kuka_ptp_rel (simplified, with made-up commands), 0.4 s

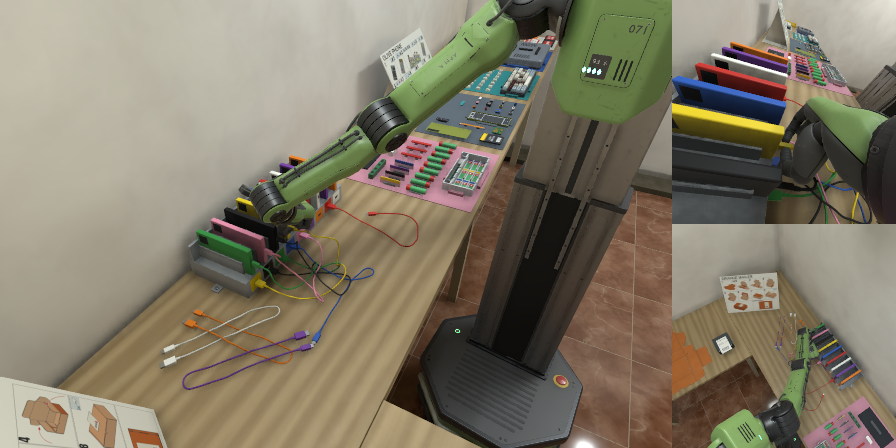R joints 36 32 28 -102 165, 366 -549 84, -5 -28 -96, -99 13 1, 2, tips 14 34 106, 19 56 109, 7 45 62, -10 43 56. Torso joints 854. Base. Camera 988 48 789, -63 -46 -63, -58 82 -2

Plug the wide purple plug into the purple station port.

PTP_REL {A1 -2.58, A2 0.18, A3 9.15, A4 -7.91, A5 0.25}
GRIP(13.2)
SET_thumb({thumb_x 2.4, thumb_y -5.0, thumb_z 0.1})
SET_index({index_x -1.0, index_y 8.3, index_z -1.0})
SET_middle({middle_x 0.0, middle_y -1.1, middle_z 7.5})
SET_ring({ring_x 0.0, ring_y -1.6, ring_z 6.4})
